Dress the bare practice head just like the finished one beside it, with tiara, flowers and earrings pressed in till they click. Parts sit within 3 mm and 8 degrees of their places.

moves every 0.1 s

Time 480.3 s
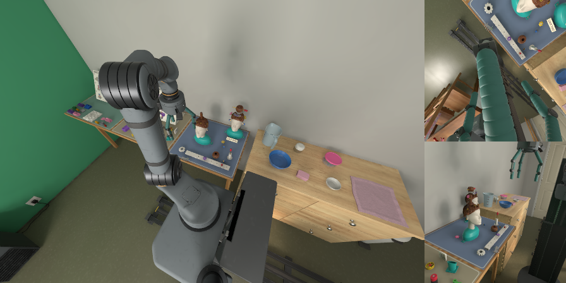C553 R458634372500600499540501592128e458540317

hold
B501500498
B504500491
B509500482
B514500472
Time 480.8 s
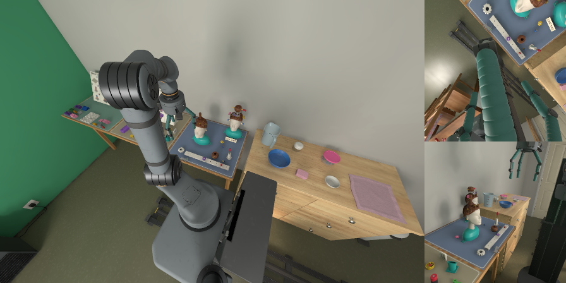C553 R458633373500600500540501592128e457540318

B518500464
B522501456
B527502448
B531503440
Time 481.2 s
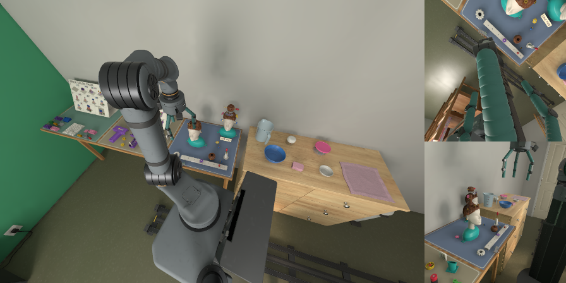C553 R458633373500600499540501592128e457540317

B535506434
B537508430
B540510425
B541513422
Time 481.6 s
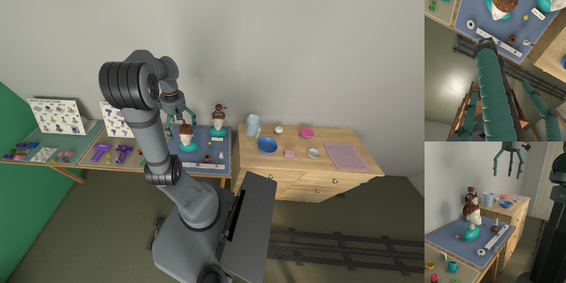C553 R458634373500600499540501592128e458540317

B543516419
B543518417
B542521417
B539524418
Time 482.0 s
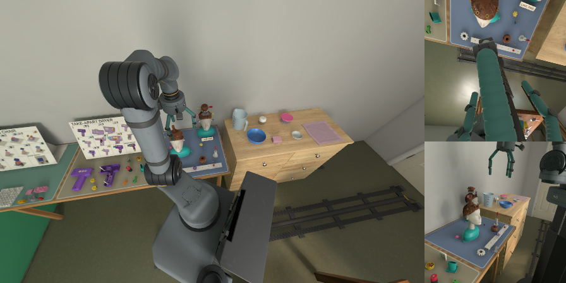C553 R459634372500600499540501592128e458540317

B536526420
B534527422
B530526426
B526526431
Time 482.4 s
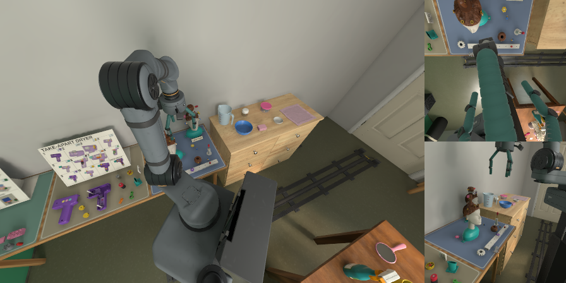C553 R458634373500600499540501592128e457540318

B522525437
B519523444
B515520450
B511518458
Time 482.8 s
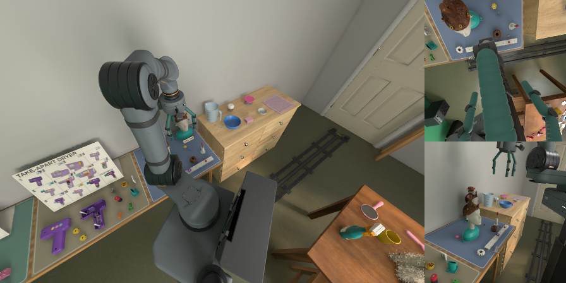C553 R459634373500600499540501592128e458540317

B509514466
B507510475
B503507484
B501503493
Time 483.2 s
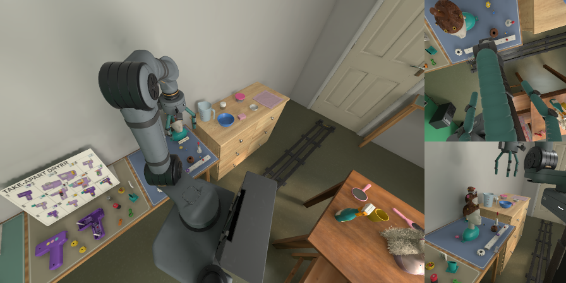C553 R459634372500600499540501592128e458540317

hold
hold
hold
hold
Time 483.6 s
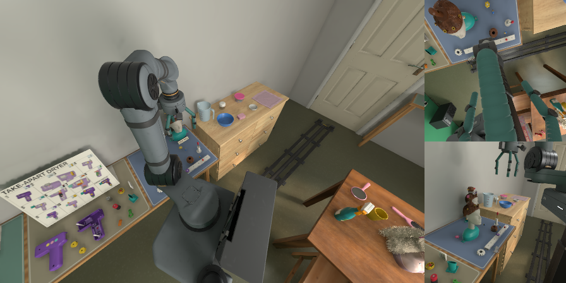C553 R458634372500600499540501592128e458540317

hold
hold
hold
R503511504500504500460
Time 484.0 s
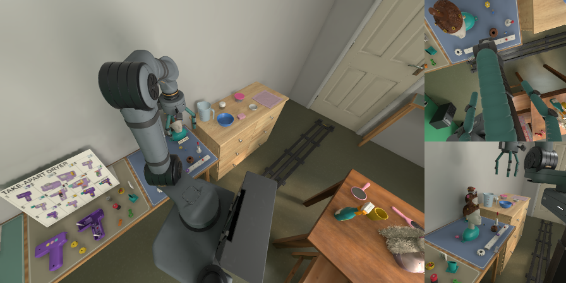C553 R459634373500600500540500592128e458540317

R506523508500508500460
R509537513499513500460
R511546517499517500460
R513554519500520501460
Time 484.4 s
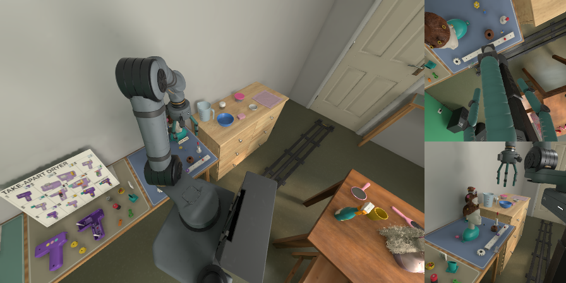C553 R463651378500600497559502581105e459543329

R514556520500521501460
R515557520500522500460
R515558521501522500460
R514558521501521500460
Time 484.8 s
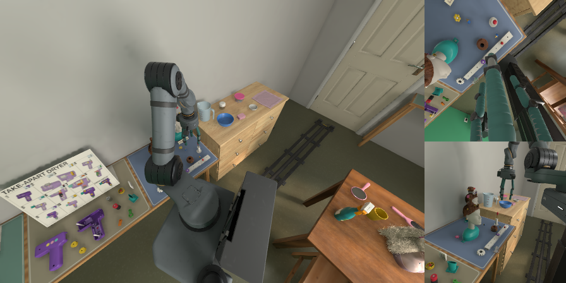C553 R469676387498600496581503558069e464554350

R514557520500521500460
R514557520500521499467
R515557521501521499500
R513558520501521500500
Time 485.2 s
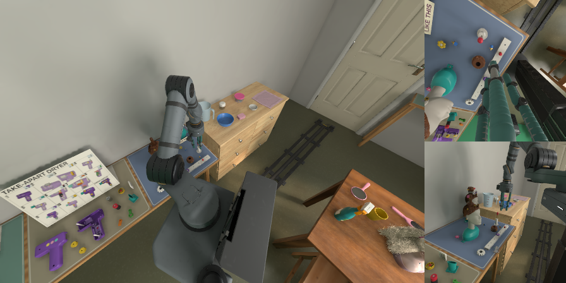C553 R475701395498600495595503530033e470573367

R512557520500521500500
R509556518500520500500
R505553515501517499500
R500542511501513499500
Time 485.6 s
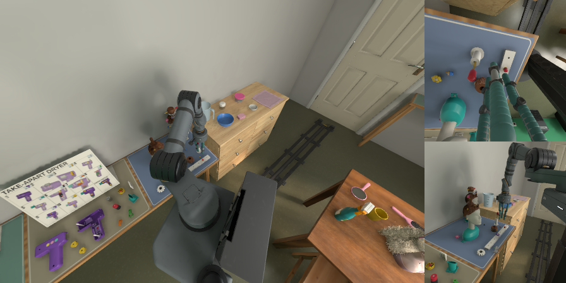C553 R478724401497600494600503504031e475595378

R497529507501509500500
R498514504
R500504501
hold
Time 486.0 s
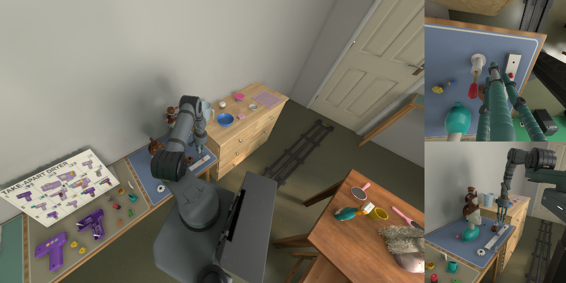C553 R477730403497600495600503498031e475603381

hold
R500508498501506500495
R500516496500511500500
R500520496500510500500
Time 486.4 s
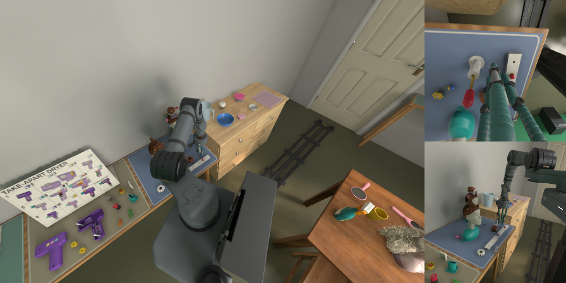C553 R477733402497600495599503490026e475605381

R499519498500507500500
R499517498501504499500
R499514499
R500508499500500500500
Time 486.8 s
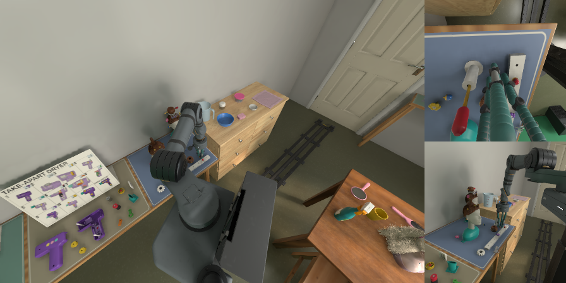C553 R477741401497600496599502483026e475612381

hold
hold
R500501500500500500474
hold
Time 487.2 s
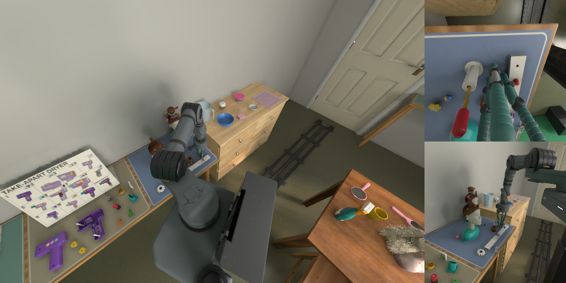C553 R477741401497600496599502483023e475612381

hold
hold
hold
hold
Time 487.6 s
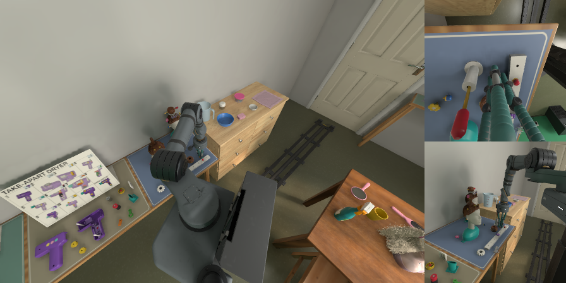C553 R477741401497600496599502483017e475613381

hold
hold
R500488499
R496476498500501501500
R484467494501503503500
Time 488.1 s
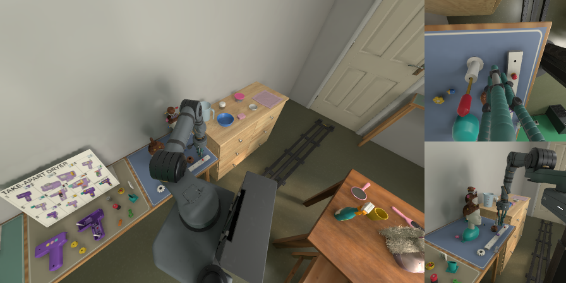C553 R476734400496600497598504482017e475608380

R470464488501505505500
R457462488501506507500
R450463491500507508500
R446467499500507508500
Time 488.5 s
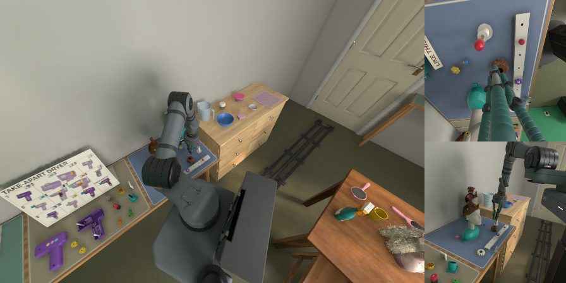C553 R458718396486599500595513473017e466593373

R445470507500507507500
R446473512500506506500
R450476514501505506500
R461481512501503505500
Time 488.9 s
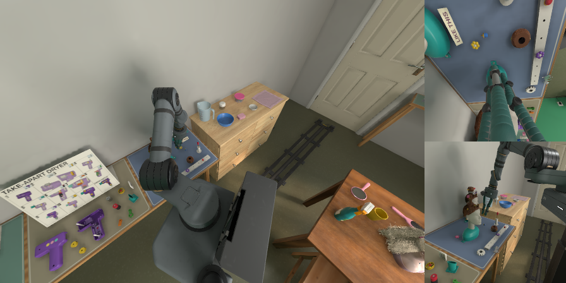C553 R436707401479598502591521465017e454585369

R474487508500502504500
R487493505
hold
hold
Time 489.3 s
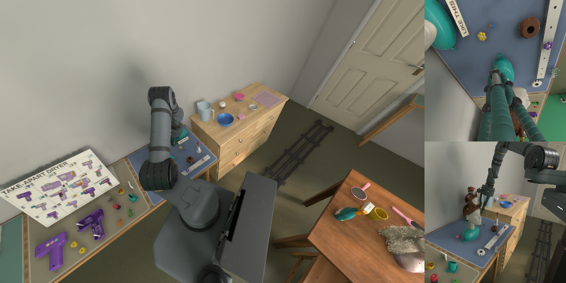C553 R431705403476597502590523464017e450584368

hold
R493501493500501500500
R486501487
R483500485
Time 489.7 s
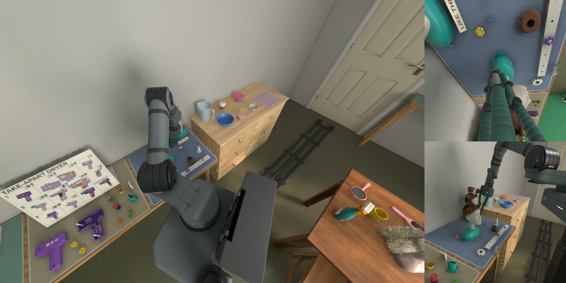C553 R427705399476597502590523463017e448583366

R485500487
R490500490
R493500494
hold
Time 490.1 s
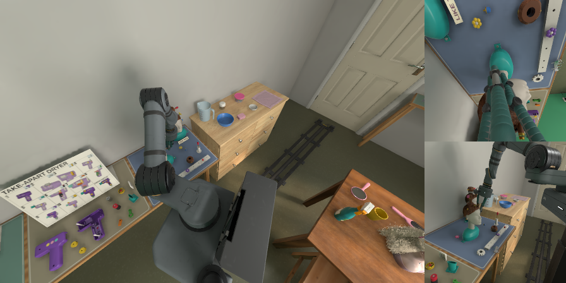C553 R423705396476597503590523463017e444582363

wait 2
R499501499
hold
R499502499
R498502499
R498501500
hold
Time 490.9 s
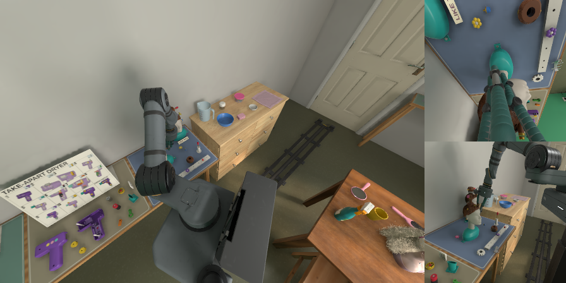C553 R423705396476597502590523463017e444583364

R498500500
hold
R498499499
hold
R499499499
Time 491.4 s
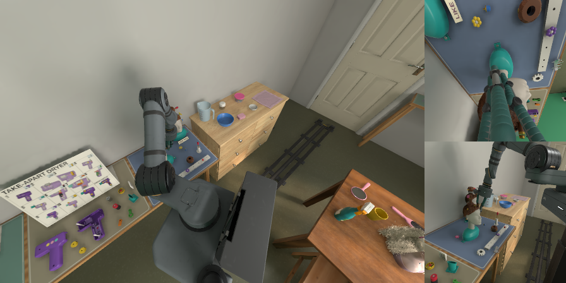C553 R423705396476597502590523463017e444582363

R501500499
hold
R501501499
hold
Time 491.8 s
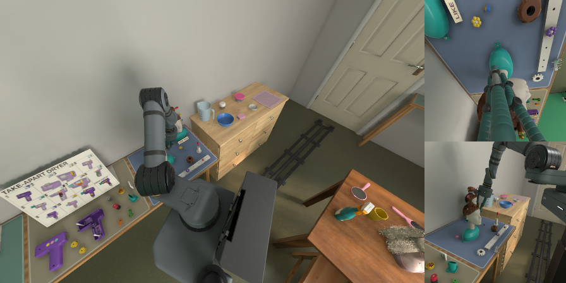C553 R423705395476597502590523463017e444582363

R501502499
R501502500
R500502500
R500502500500500500500
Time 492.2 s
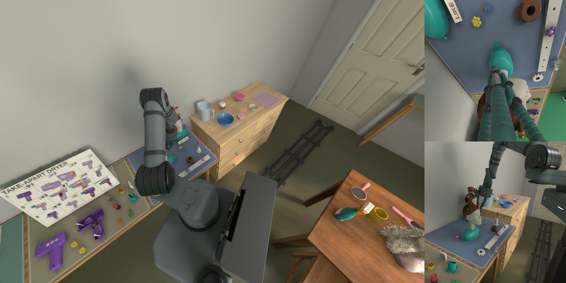C553 R423705396476597502590523463017e444583364

hold
R499500500
hold
hold
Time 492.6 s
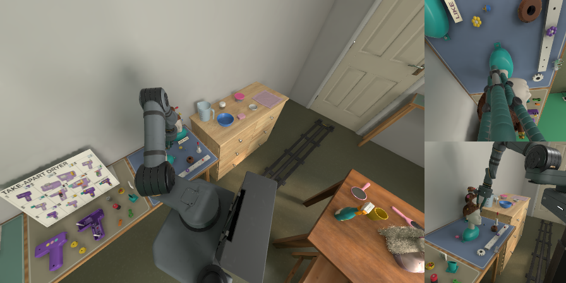C553 R423705395476597502590523463017e444582363

R500501500
hold
hold
R500500500497499503500
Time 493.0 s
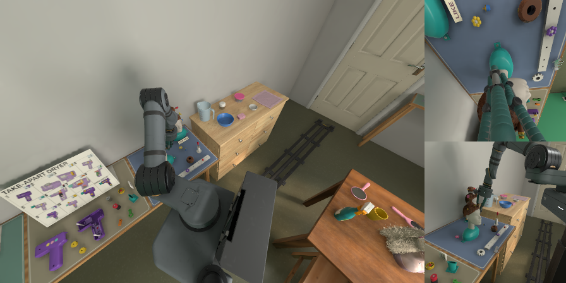C553 R422705396475597502590524463017e444583363

R499499499495498506500
R499500499493498508500
R498500498493498509500
R497500497
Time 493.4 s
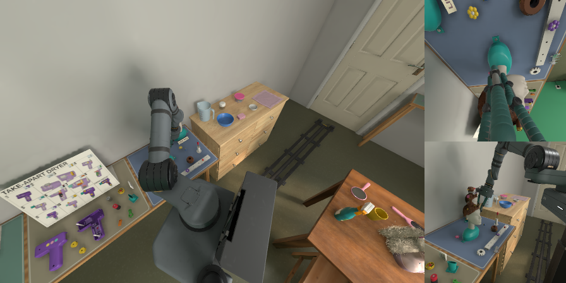C553 R422705395464593492588531463017e450586368

R495500496500500501500
R493499494504501495500
R492499493506502492500
R492500493504501494500
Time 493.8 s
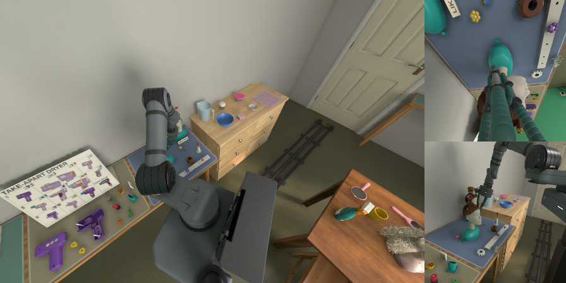C553 R421704395472596500589526463017e446583364

hold
hold
R495501495
R497501497
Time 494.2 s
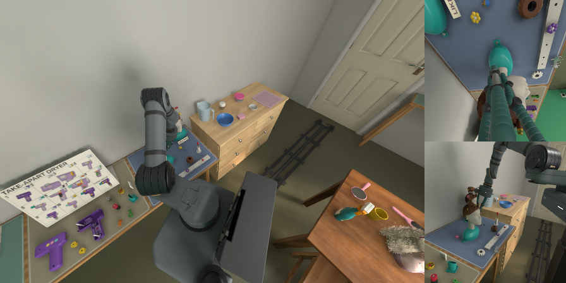C553 R421704395472596500589526463017e445583363

R499501499
R501501501
R502501501
hold
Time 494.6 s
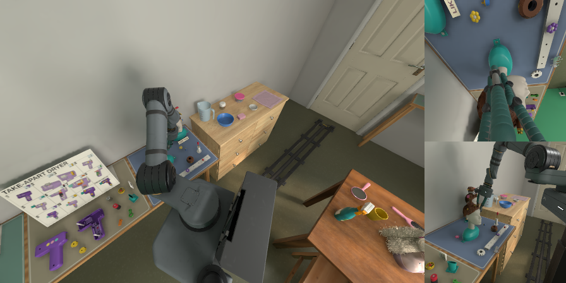C553 R422704395471596498589526463017e447583365

hold
R501501501500500499511
hold
hold
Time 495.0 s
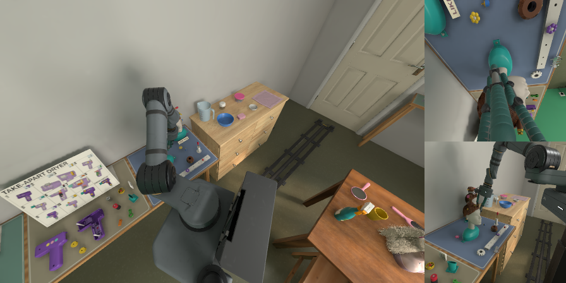C553 R422704395472596498590526463024e446583365

hold
hold
hold
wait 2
R509501507501498500500
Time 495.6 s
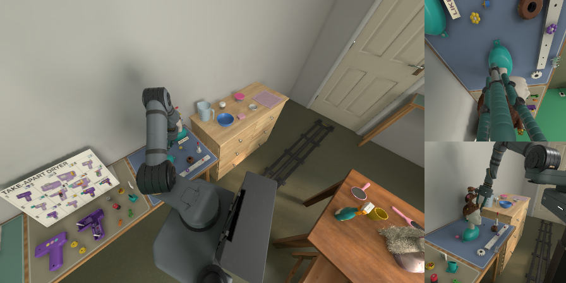C553 R422704395472596498590525463028e446583365

R516503514502493499517
R515509518505482497500
R509514517508471496500
R505516515509466495500
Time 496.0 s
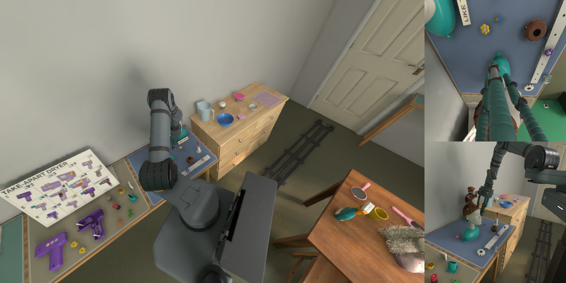C553 R428708402476597498596524489041e448587369

R505516515509465494500
R505516515508464494500
R506516515507464494500
R505517515506464494500
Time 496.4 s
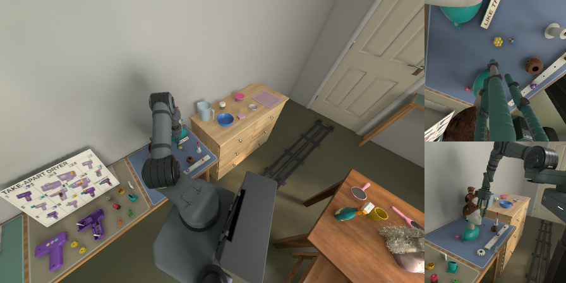C553 R430715408485599499589514543045e446595374

R505516515505464494500
R505516515504464494500
R505516515504464495500
R505516515503465495500
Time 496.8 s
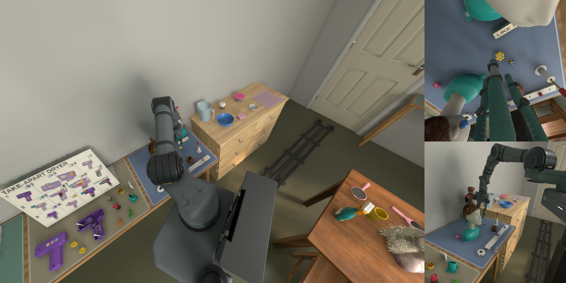C553 R432722414493600499554505584045e445603378

R505515514502467495500
R504512511502474496500
R502508507501482497500
R501503503501491499500
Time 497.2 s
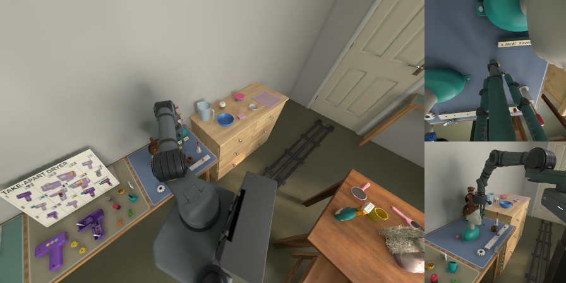C553 R434727419499600499520501598045e444610380

R500501501
hold
hold
R500508500
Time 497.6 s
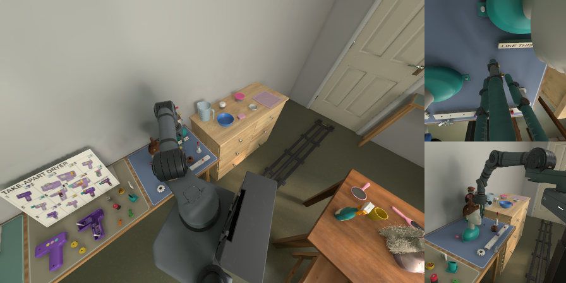C553 R434728419500600500515500599045e444610381

R500516500
R500519501
R500518501
R500517500
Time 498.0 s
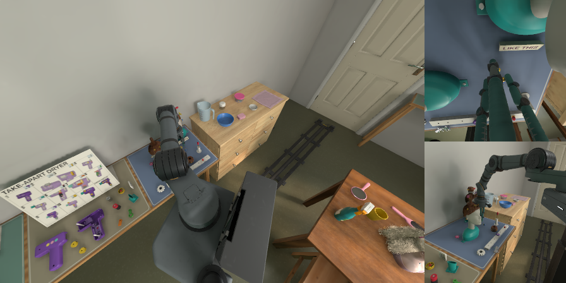C553 R434735419500600499516501599045e445617381

R500514500
R500508500
hold
hold
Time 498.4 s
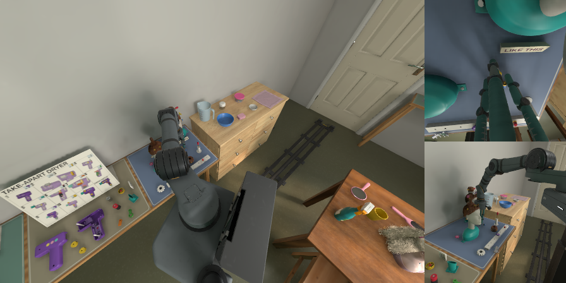C553 R434739419500600500516500599045e445621381

hold
R500500500500500500460
R500500500500500500460
R500500500500500500460
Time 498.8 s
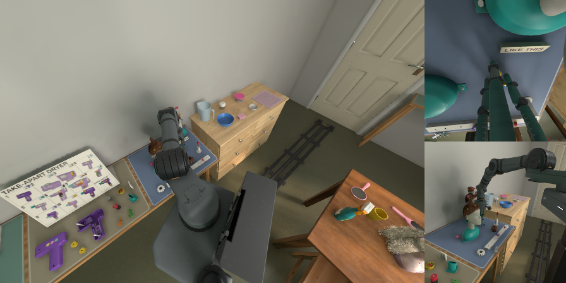C553 R434739419500600500516500599035e445621381

R500500500500500500461
hold
hold
hold
